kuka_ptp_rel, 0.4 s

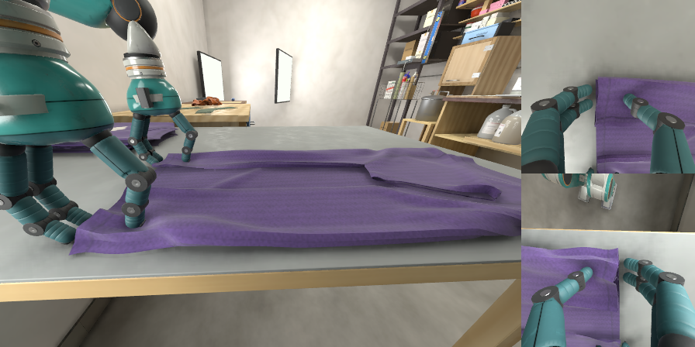R joints 120 -4 -77 80 87 -90 -2, 285 227 18, 1 -5 -100, -37 93 -5, 44, tips 0 -31 146, 12 30 146, -12 29 147. L joints 106 87 -88 112 -84 70 -21, 477 302 18, 2 -4 -100, 36 -93 5, 44, tips 0 31 146, 12 -30 146, -12 -30 146. Torso joints 385. Base. Head 15 25. Camera 184 24 142, 88 23 -42, 26 -97 0

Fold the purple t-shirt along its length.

R: PTP_REL {A1 -0.62, A2 0.95, A3 0.11, A4 1.53, A5 -0.67, A6 0.98, A7 0.60}
R: GRIP(30.8)
R: SET_thumb({thumb_x 0.0, thumb_y 9.3, thumb_z -2.5})
R: SET_index({index_x 0.0, index_y -7.2, index_z -0.7})
R: SET_middle({middle_x 0.0, middle_y -7.3, middle_z -0.9})
L: PTP_REL {A1 0.42, A2 -0.97, A3 -0.19, A4 0.00, A5 -0.98, A6 1.36, A7 1.31}
L: GRIP(29.4)
L: SET_thumb({thumb_x 0.0, thumb_y -11.5, thumb_z -3.4})
L: SET_index({index_x 0.0, index_y 8.4, index_z -1.1})
L: SET_middle({middle_x 0.0, middle_y 7.3, middle_z -0.9})
